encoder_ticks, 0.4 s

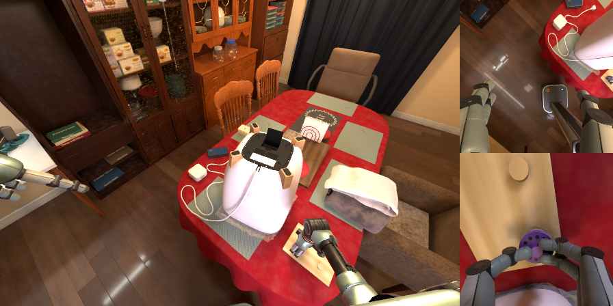R joints -6 17 74 18 -69 -127, 352 -364 32, 0 0 -100, -53 85 0, 9, tips 0 -15 130, 12 11 131, -12 11 131. L joints 20 92 129 98 -90 125, 403 365 591, 24 -7 -97, -10 -99 5, 126, tips 0 75 145, 12 -74 147, -12 -74 147. Torso joints 926. Base. Camera 133 -10 930, 70 -9 -71, -13 -99 0
1979,2241,2892,2257,1268,605,9,0,-15,130,12,11,131,-12,11,131,2271,3094,3521,3165,1021,3467,126,0,75,145,12,-74,147,-12,-74,147,926,0,0,2048

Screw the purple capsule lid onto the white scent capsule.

1989,2237,2865,2255,1284,597,0,0,-7,125,12,3,125,-12,3,125,2230,3176,3519,3203,1103,3454,126,0,75,145,12,-74,147,-12,-74,147,926,0,0,2048
